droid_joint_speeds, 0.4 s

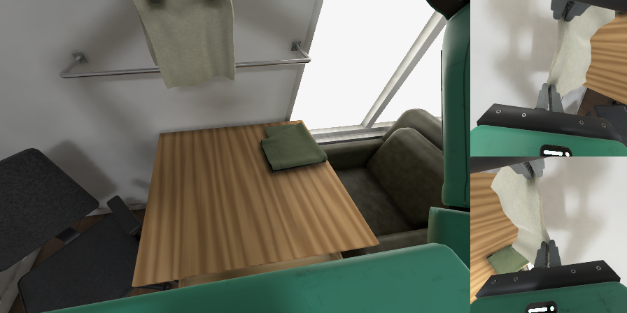R joints 127 16 -97 77 85 -80 -28, 719 -36 1406, 69 -1 -72, 72 0 69, 5. L joints 122 24 -91 82 80 -83 -32, 721 92 1403, 69 0 -72, -72 1 -69, 5. Torso joints 687. Base. Head -9 49. Camera 133 -11 1475, 65 -10 -75, -15 -99 0

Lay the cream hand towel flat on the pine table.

[-0.05, -0.06, -0.04, -0.17, -0.05, 0.10, -0.11, 1.00, -0.06, -0.06, -0.01, -0.17, -0.07, 0.09, -0.10, 1.00, 0.001, 0.000, 0.000, 0.000, 0.00, 0.00]
